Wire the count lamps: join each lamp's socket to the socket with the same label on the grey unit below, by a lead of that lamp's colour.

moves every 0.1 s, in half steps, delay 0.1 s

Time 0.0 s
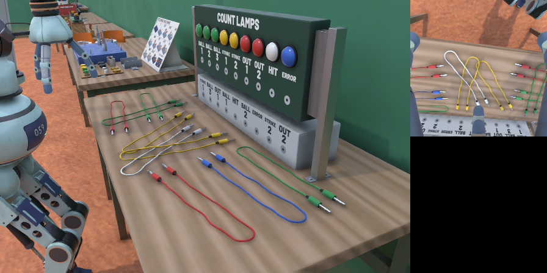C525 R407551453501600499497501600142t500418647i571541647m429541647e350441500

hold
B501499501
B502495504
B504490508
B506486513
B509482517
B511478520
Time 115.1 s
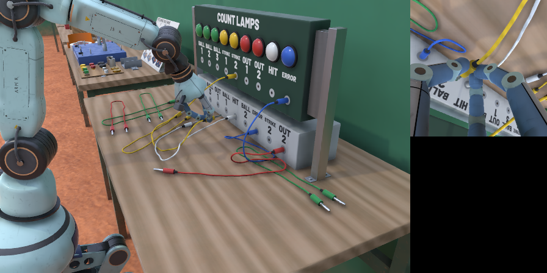C525 R494589481536590524436505577004t500479645i501501645m492500648e389508457

R564422479500508502500
R580442470500508502500
R580462449500510500500
R566478428500512498500
R528504416500512498500
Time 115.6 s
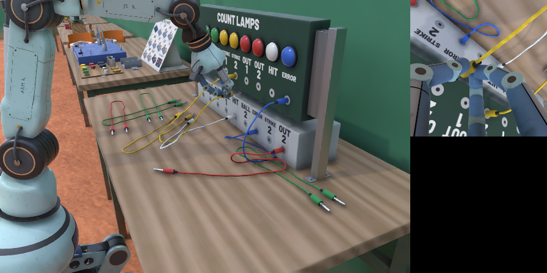C525 R510570472536591521442505581004t500480645i500501645m492500648e401511458

R491530416498512500500
R462554437498512500500t500534478i463477453m544479449
R455576462498510498500m544479448
R478592487500506500500t500535476i461476449m545478445
R511598506
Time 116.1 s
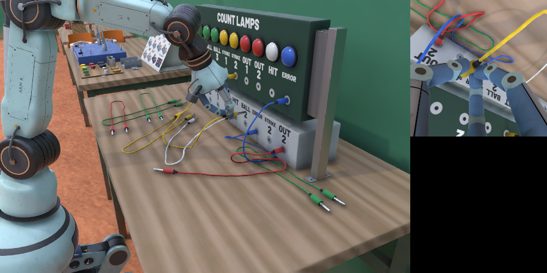C525 R508580454539590517451505587004t500480645i500501645m492500648e399510457

R530590514t500534478i463477453m544479449
R530572514498502500500m545479448
R524550511t500536476i462477450m546478445
R517534508
R509516506t500531480i464478458m543480454
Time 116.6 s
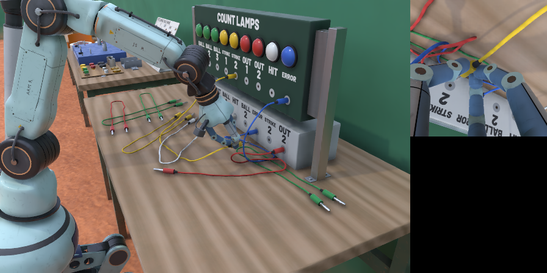C525 R514602456539591516452505588004t500480645i500501645m492500648e409513456

R502504502t500526485i469481467m538482463
Ri469481468m538483464
hold
R504500501t500526486
R515498507500496500500
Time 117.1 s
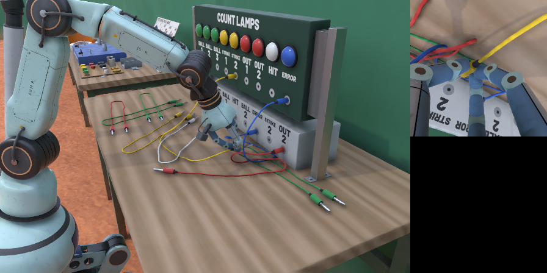C525 R515604457539591516452505588004t500479645i500501645m492500648e411514456

R529496516500494502500
R541496521500492502500
R542498523500492502500
R539500520
R533502517
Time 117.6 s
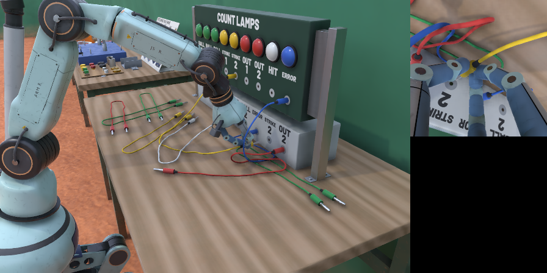C525 R523603461537591517448505585004t500479645i500501645m492500648e418517456

R526502514
R520504512
R516502510
R513500505
R508498502
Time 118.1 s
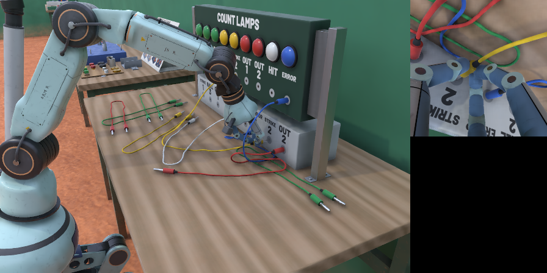C525 R530604465537591518447505585004t500479645i500501645m492500648e424521457

hold
hold
R507500504t500532481i465478459m542480455
R515500507t500535477i462477452m545479448
R517502508t500536475i461476449m545478445
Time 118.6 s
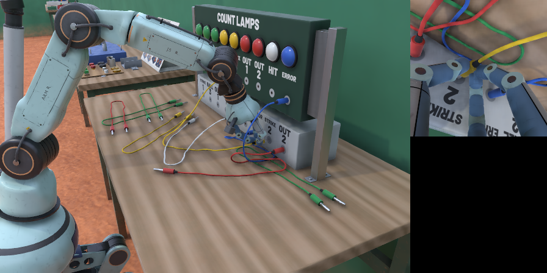C525 R531603465537591518447505585004t500479645i500501645m492500648e425521457

R513502507
hold
R507500504t500535476
hold
hold
R504500501t500528484i467480465m539481462
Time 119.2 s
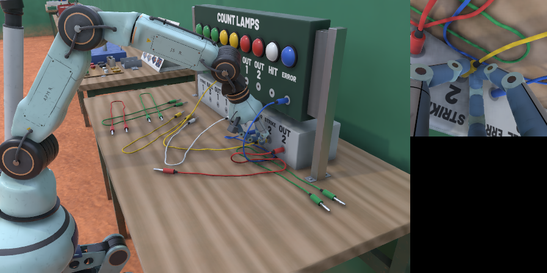C525 R533604466537591518447505585004t500480645i500502645m492500648e427522457

R500500500t500510496i487492491m516492491
R502500498t500499500i501500500m499500500
R501502496t500497500i503501500m498501500
R494502491t500496500i504502500m497502499
R482502486t500490501i519509500m488509498
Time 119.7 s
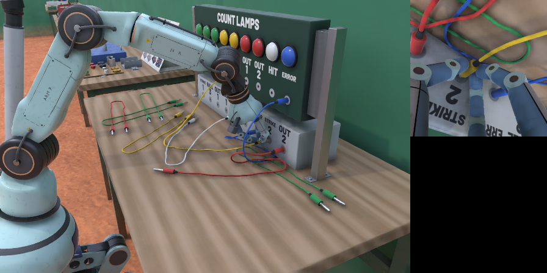C525 R532604466537591518447505585010t500477645i502504646m489502649e426522457

R479500485i522510500m490509498
R480500490t500496501i518508500m491509498
R487500495t500503500i507503500m497504499
Rt500507500i500500501
Rt500507500m501500500
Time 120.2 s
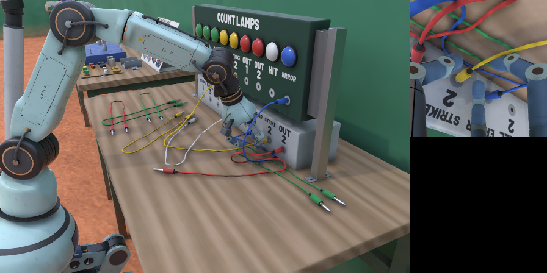C525 R528604463537591518447505585036t500471646i522513646m479512646e423520456

hold
Rt500504500i496497500m504498500
Rt500504500i496497500
R498500498t500504500i496497500m504498500
Rt500504500i496497500m504498500
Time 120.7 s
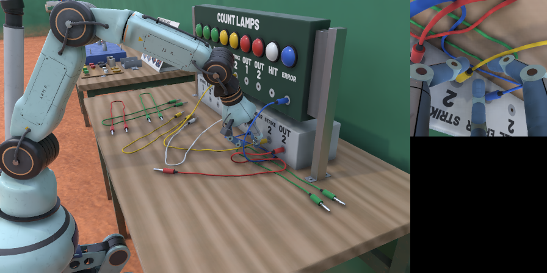C525 R528604463537591518447505585025t500479646i518510647m482510646e423520456

Rt500504500i495497500m504498500
Rt500504500m504498500
Rt500504500i495497500m504497500
Rt500504500i495497500m504497500
Rt500504500i495497499m504497500
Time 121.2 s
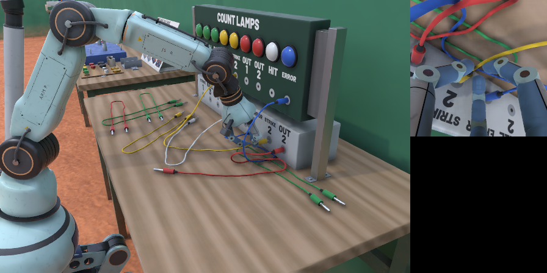C525 R528604463537591518447505585013t500485646i512507647m487507647e422520456

R502500500t500504500i494497499m504498500
R505500503t500505500i494497499m505498500
R511500506t500505500m505498500
R517500508t500500499i494496499m505497500
R522502511t500499500i498498499m505497500
